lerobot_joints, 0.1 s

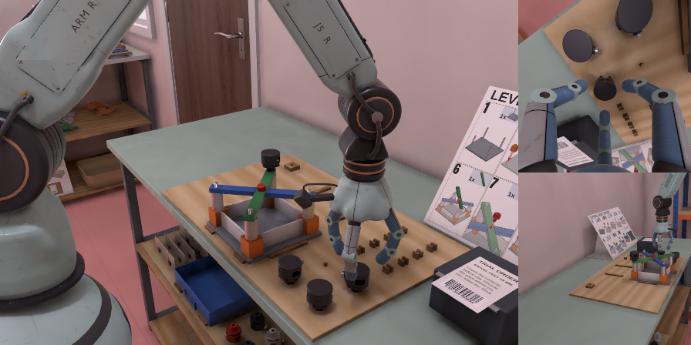R joints 38 28 112 11 33 -63, 338 -284 72, 0 0 -100, 96 28 0, 59, tips 0 -37 147, 33 19 146, -32 19 147. Torso joints 244. Base. Camera -223 -582 517, 67 60 -42, 66 -75 -3
{"j1.pos": 38.1, "j2.pos": 27.7, "j3.pos": 111.9, "j4.pos": 10.7, "j5.pos": 33.4, "j6.pos": -62.9, "grip.pos": 41, "thumb_x.pos": 0.0, "thumb_y.pos": -37.2, "thumb_z.pos": 147.0, "index_x.pos": 32.6, "index_y.pos": 18.6, "index_z.pos": 146.3, "middle_x.pos": -32.5, "middle_y.pos": 18.9, "middle_z.pos": 146.6, "t1.pos": 244.3, "forward.pos": 0.0, "left.pos": 0.0, "turn_left.pos": 0.0}

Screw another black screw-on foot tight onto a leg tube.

{"j1.pos": 38.0, "j2.pos": 28.0, "j3.pos": 111.9, "j4.pos": 10.7, "j5.pos": 33.0, "j6.pos": -62.2, "grip.pos": 41, "thumb_x.pos": 0.0, "thumb_y.pos": -34.2, "thumb_z.pos": 147.0, "index_x.pos": 30.6, "index_y.pos": 17.6, "index_z.pos": 146.3, "middle_x.pos": -30.5, "middle_y.pos": 17.4, "middle_z.pos": 146.6, "t1.pos": 244.3, "forward.pos": 0.0, "left.pos": 0.0, "turn_left.pos": 0.0}
